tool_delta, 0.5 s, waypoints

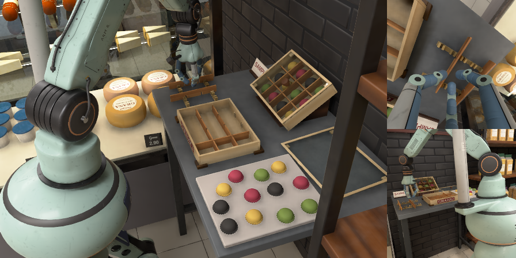R -50 676 1147, 1 100 -1, -30 1 95, 19, tips 0 -18 147, 15 9 147, -15 9 147. Base. Camera 732, -4 61 79, 100 7 0

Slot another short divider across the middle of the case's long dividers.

R499502537500500500499t500500500i500500500m500500500 B500500500
